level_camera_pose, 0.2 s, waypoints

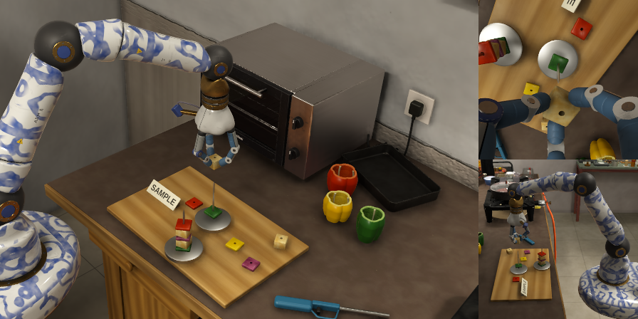R -18 847 1216, 1 100 0, 71 -1 70, 24, tips 0 -17 144, 20 9 145, -19 8 145. Camera 1058, 3 57 82, 100 -5 0
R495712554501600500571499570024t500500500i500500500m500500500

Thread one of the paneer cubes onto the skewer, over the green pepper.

R495718554501600500571499570009t500508496i481493491m519494491
